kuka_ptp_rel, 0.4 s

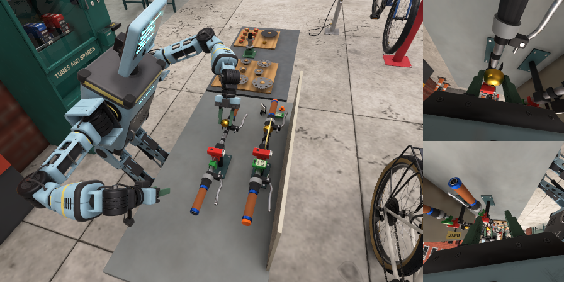R joints 130 93 -93 100 -47 80 91, 428 -432 228, 20 69 -69, -96 1 -27, 49. L joints 140 23 -111 87 -50 54 140, 551 7 203, 1 -51 -86, 100 0 1, 40. Torso joints 389. Base. Camera 801 -831 987, -25 65 -72, 95 30 -6

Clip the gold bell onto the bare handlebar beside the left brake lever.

L: PTP_REL {A1 -0.18, A2 -0.03, A3 -0.16, A4 0.05, A5 -0.07, A6 -0.45, A7 0.48}
L: GRIP(30.4)
